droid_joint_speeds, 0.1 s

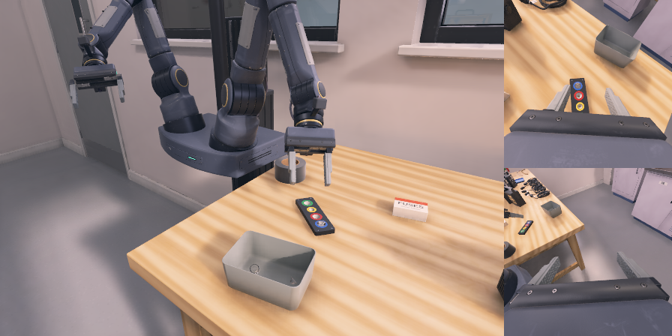R joints -20 5 -9 126 57 32 78, 398 -28 236, 36 76 -55, 90 -44 -2, 110. L joints 62 -1 -26 136 105 34 39, 191 546 98, 56 46 -68, 69 -72 8, 66. Torso joints 463. Camera 721 901 430, -63 -64 -43, -70 71 -4

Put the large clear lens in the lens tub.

[0.00, 0.00, 0.00, 0.00, 0.00, 0.00, -0.01, 0.00, 0.03, 0.37, -0.06, 0.03, 0.68, 0.27, -0.65, 0.40, 0.000]
